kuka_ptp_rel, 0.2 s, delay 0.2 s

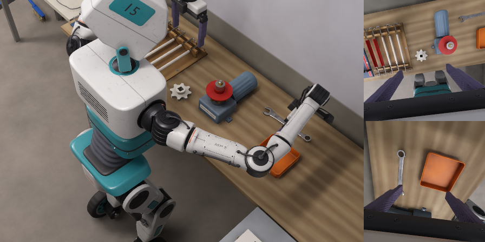R joints 81 66 -65 77 -81 103 -86, 478 -419 134, -2 28 -96, -99 -15 -3, 128. L joints 141 12 -102 81 139 -99 67, 373 18 358, 0 0 -100, 0 -100 0, 128. Torso joints 357. Base. Camera -497 -899 1495, 41 44 -80, 75 -66 2

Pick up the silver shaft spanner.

R: PTP_REL {A1 6.24, A2 -3.33, A3 -6.78, A4 -1.61, A5 -0.95, A6 0.31, A7 2.57}
L: PTP_REL {A1 0.04, A2 -0.10, A3 0.18, A4 -0.49, A5 0.02, A6 -0.43, A7 -0.12}
SET_torso({t1 -2.6})
